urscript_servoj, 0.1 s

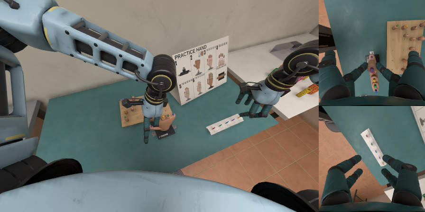R joints 116 79 -108 122 -82 94 -135, 390 -318 201, 0 0 -100, 100 -4 0, 45, tips 19 -31 131, 19 31 131, -19 31 131, -19 -31 131. L joints 126 19 -114 122 -59 80 107, 305 74 189, -8 24 -97, 94 33 1, 112, tips 19 84 122, 19 -84 122, -19 -15 131, -19 16 131. Torso joints 660. Base. Camera 123 6 567, 55 6 -83, 10 -99 0
servoj([2.0267, 1.3806, -1.8763, 2.1252, -1.4282, 1.6457, -2.3619]) # right
rq_move(151) # right
set_thumb([0.019, -0.031, 0.131]) # right
set_index([0.019, 0.031, 0.131]) # right
set_middle([-0.019, 0.031, 0.131]) # right
set_ring([-0.019, -0.031, 0.131]) # right
servoj([2.2064, 0.3395, -1.9826, 2.1267, -1.0373, 1.3906, 1.8746]) # left
rq_move(0) # left
set_thumb([0.019, 0.084, 0.122]) # left
set_index([0.019, -0.084, 0.122]) # left
set_middle([-0.019, -0.015, 0.131]) # left
set_ring([-0.019, 0.016, 0.131]) # left
set_torso([0.660])
set_base([0.000, 0.000, 0.0000])

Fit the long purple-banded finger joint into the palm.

servoj([2.0272, 1.3816, -1.8760, 2.1277, -1.4287, 1.6460, -2.3602]) # right
set_index([0.019, 0.032, 0.131]) # right
set_middle([-0.019, 0.032, 0.131]) # right
servoj([2.1930, 0.3326, -1.9941, 2.1294, -1.0477, 1.3767, 1.8817]) # left
set_index([0.019, -0.083, 0.122]) # left
set_middle([-0.019, -0.001, 0.126]) # left
set_ring([-0.019, 0.001, 0.126]) # left
set_base([0.000, 0.000, -0.0002])
